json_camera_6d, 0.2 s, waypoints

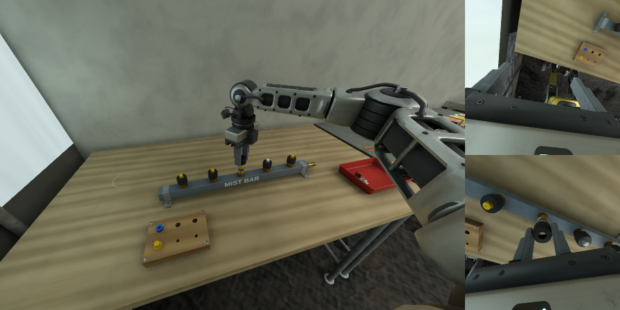R 30 14 520, 0 82 57, 62 -44 65, 31. L -398 -38 129, 0 82 57, 94 -20 29, 110. Base. Head -20 34. Camera 416, 0 -82 -57
{"right": {"position": [0.030, 0.014, 0.520], "rotation": [-0.788, -0.351, 0.506, 0.616, -0.444, 0.650], "gripper": 0.031}, "left": {"position": [-0.398, -0.038, 0.129], "rotation": [-0.346, -0.532, 0.773, 0.938, -0.196, 0.285], "gripper": 0.110}, "base": [0.000, 0.000, 0.000], "head": [-0.352, 0.602]}

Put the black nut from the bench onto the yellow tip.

{"right": {"position": [0.030, 0.018, 0.522], "rotation": [-0.787, -0.352, 0.507, 0.617, -0.444, 0.650], "gripper": 0.021}, "left": {"position": [-0.398, -0.037, 0.129], "rotation": [-0.346, -0.532, 0.773, 0.938, -0.196, 0.285], "gripper": 0.110}, "base": [0.000, 0.000, 0.000], "head": [-0.351, 0.602]}
